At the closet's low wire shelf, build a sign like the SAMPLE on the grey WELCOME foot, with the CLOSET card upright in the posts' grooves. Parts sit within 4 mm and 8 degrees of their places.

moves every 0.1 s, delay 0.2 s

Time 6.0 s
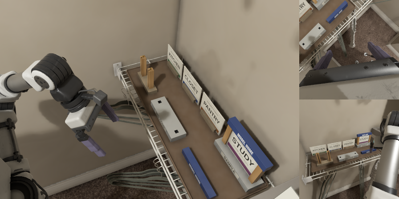C550 R475651341546587481481489402110e380656376

hold
R500497500
R500490500e500491500
R500482500e500482500
R500477500e500477500
R500478500e500478500
R500481500e500480500
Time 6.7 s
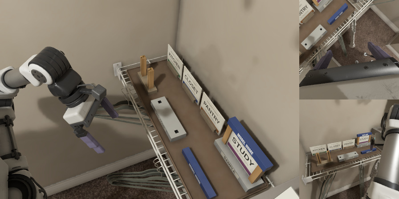C550 R475645341546587482481489402110e381651376

R500488500e499486501
hold
hold
hold
hold
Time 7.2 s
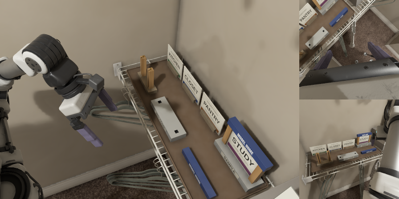C550 R475638341546587482481489402110e380643376

hold
B503499502
B513495509
B527489519
B540484527
B549481533
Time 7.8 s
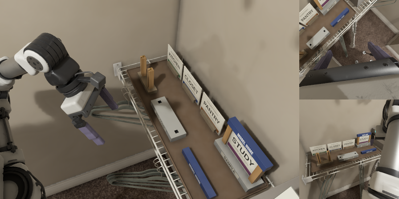C550 R476638343547586482483489402110e382643376

B552480536
B550481535
B543483530
B532487522
B517493512
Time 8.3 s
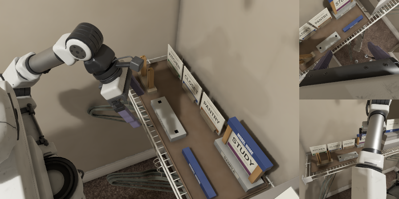C550 R497638357548587488495489401110e397643378

hold
hold
hold
hold
hold
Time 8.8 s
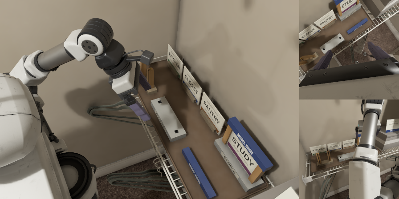C550 R500638360549587490498489401110e402643379

hold
hold
R499503506500500500460
R499506513500499500460
R497512525501495498460
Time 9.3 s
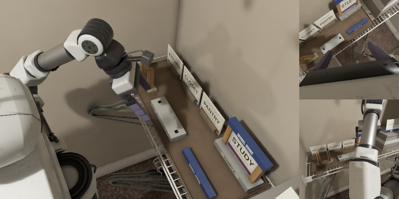C550 R501638361549587490498489401110e402643379

R496517537503492496500
R494523547504489495460
R494526554504488495470
R495527557504488496500
R496527558504489496500
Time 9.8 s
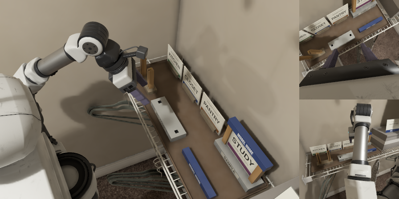C550 R498648379554584500511493401070e397653378

R496526558504489496500
R496526558504489496500
R497526556504490496500
R498525553503491496500
R498520544502494497500
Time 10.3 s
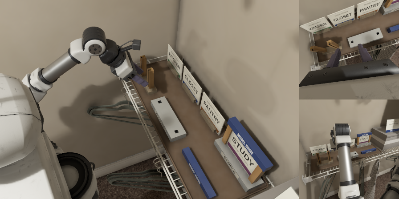C550 R496663410559579516530498405055e392667377

R500516532502496499500
R502511519
R503507509
R503504503
hold
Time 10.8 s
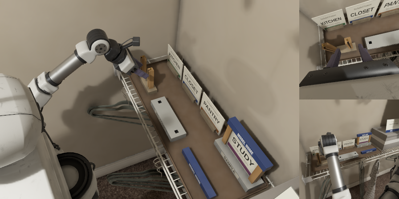C550 R496672428559577523537500407055e393675378

hold
hold
R503504501
R506509502
R511515504
R514520506
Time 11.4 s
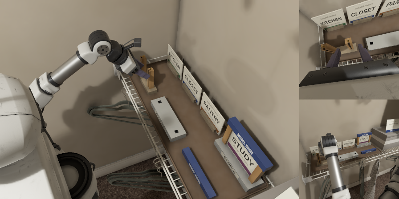C550 R497674428559577524537500407055e394675379

R516522507
R516522507
R513516505
R508510503
R503505501
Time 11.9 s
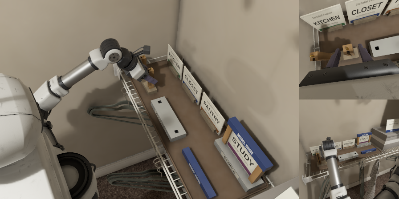C550 R505685431559577524537500407055e398680382

hold
R500500500
hold
R500500500500500500460
R500500500500500500460
R500500500500500500460
R500499500500500500460
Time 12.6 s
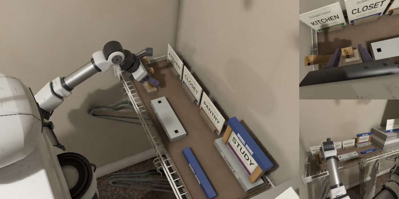C550 R506687432559577524537500407055e399681382

R500499500500500500462
R500500500
hold
hold
R500499501
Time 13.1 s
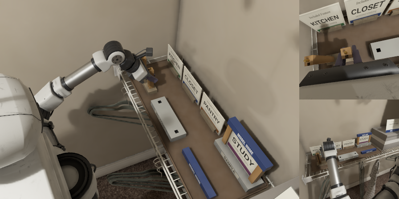C550 R506687432559577524537500407020e399681382

R500493501
R500486501501499500500
R500479501501494500500
R500476500501488500500
R501479499500480500500
R501483498500473499500
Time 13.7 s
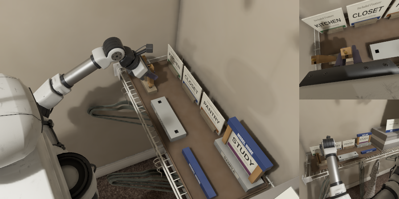C550 R506681432558577526541500409020e399677383

R502487496500469499500
R502488494500469500500
R503490492500469500500
R503493491500469500500
R504497490499469500500
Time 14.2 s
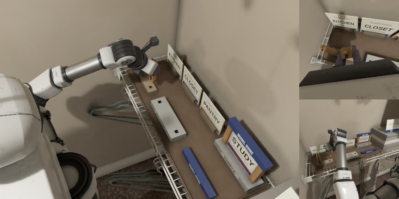C550 R507672431539577551579501438020e402660384

R504499488499469500500
R504503487500468500500
R503506487500468500500
R502510488500469499500
R501512489500471499500
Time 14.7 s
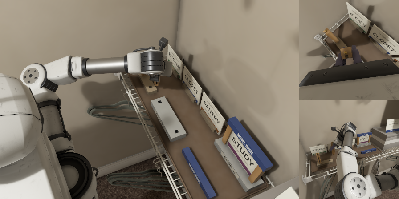C550 R509670425504576564600501492020e418643388

R501513492500478500500
R501513494499486500500
R501510497
R500505499
R500502500500500500500
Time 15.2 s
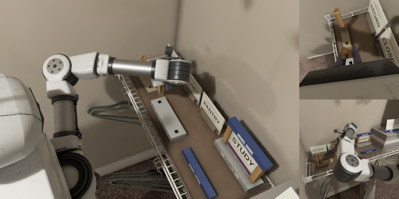C550 R510676420476576560593501537020e434638391

R500501500
hold
hold
hold
R500500493e500490496
R499501486e501482492
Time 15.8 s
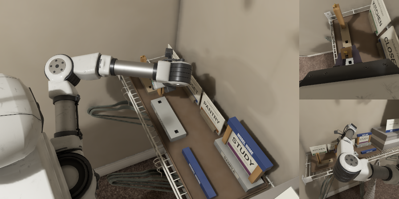C550 R510678419475576560593501538020e435639391

R499501484499499501500e502486494
R499501486
R500502491
R500502495
R500502498
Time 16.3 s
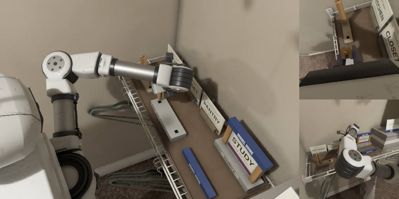C550 R509678413474576559592502539020e435633389

R500504499
R500506500
R500506500
R500507500
R500508500
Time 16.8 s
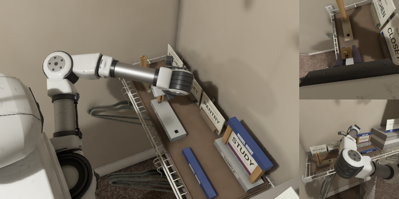C550 R509680412474577559592502539020e435634390

R500508500
R500507500
hold
hold
R501502500500500500532
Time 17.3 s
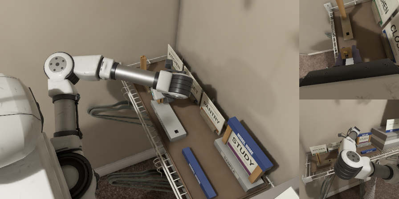C550 R509684412474576559592502539020e435635390

hold
hold
R500503500499500500500
R500502500
hold
